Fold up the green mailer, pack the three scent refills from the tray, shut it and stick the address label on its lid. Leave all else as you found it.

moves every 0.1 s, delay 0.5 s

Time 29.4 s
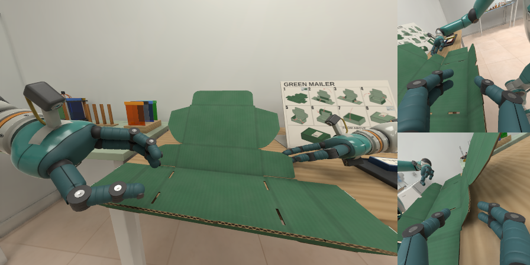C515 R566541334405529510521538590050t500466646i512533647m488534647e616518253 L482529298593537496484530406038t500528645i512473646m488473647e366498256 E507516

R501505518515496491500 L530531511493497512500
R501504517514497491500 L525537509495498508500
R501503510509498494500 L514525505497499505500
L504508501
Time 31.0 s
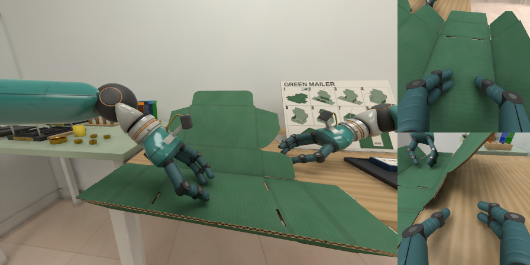C515 R572546349414549516514491599050t500466646i512533647m488533647e611511265 L504549313571570490486500401039t500529645i512472646m488473646e393502292 E507516

Lm500497502
R498500500 L499508499
R488500497500501500500 L499509499m500496502
R478500493e507506488 L499510499m500496503
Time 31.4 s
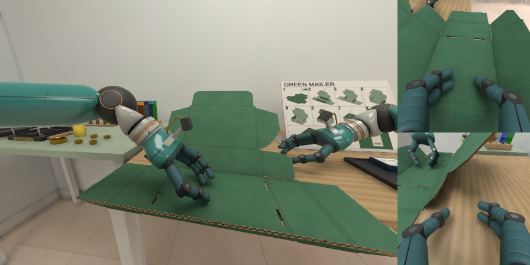C515 R572546349414549516514491599050t500466646i512533647m488533647e611511265 L504549313571569491486501401039t500529645i512472646m488474645e393503292 E507516

R472499490497498501500 Lm500495503
R471497488494494502500
R473495483491493504500 Lm500494503
R476494479489494506500
R474497480489495507500 Lm500493503
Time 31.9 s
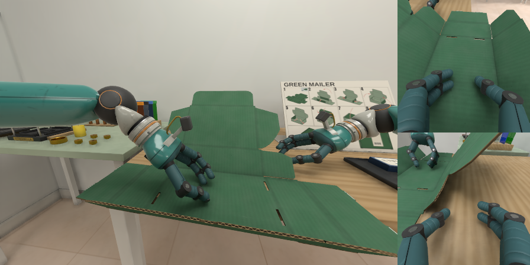C515 R568546348414549517514491599050t500466646i512533647m488533647e612512264 L504549314572569491486502401038t500529645i512472646m488474645e393503292 E507516

R469499484493497508500 Lm500492504
R468501485501499506500
R470502485508500504500t500498500 Lm500491504
R477502486514501503500
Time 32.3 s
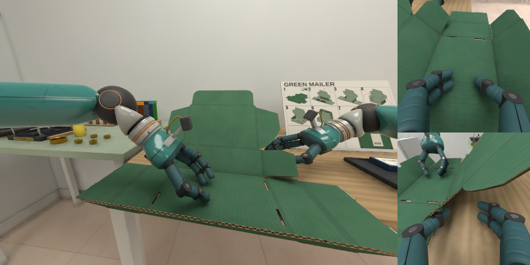C515 R556544341411546505507502600050t500466646i512533647m488533647e612514263 L504549314572569491486502401038t500529645i512472646m488474645e393503292 E507516

R483503488518502501500
R488504491519502500500 Lm500490503
R491504493519501500500i500497499e504510480
R492504493519501499500 L500511499m500489503
